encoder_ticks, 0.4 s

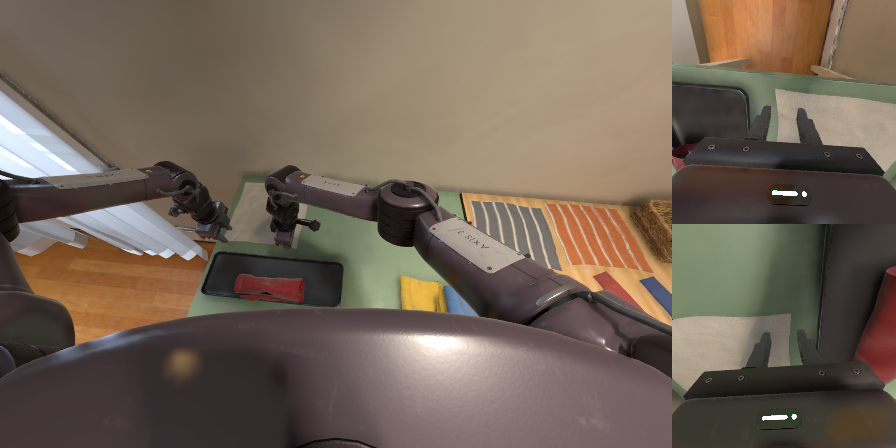R joints 64 -17 -96 43 -66 -16 62, 449 162 820, 2 11 -99, -99 10 -1, 38. L joints 86 54 -126 81 -49 3 24, 473 381 820, 1 -1 -100, 100 -10 1, 37. Torso joints 814. Base. Head 0 60. Camera 123 4 1508, 49 0 -87, 0 -100 0
2773,1854,956,2535,1295,1868,2755,38,3021,2662,611,2973,1489,2078,2319,37,814,0,0,2048,2048,2733

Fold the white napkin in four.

2744,1903,952,2579,1367,1868,2730,38,2982,2641,613,2935,1518,2082,2313,37,814,0,0,2048,2048,2732
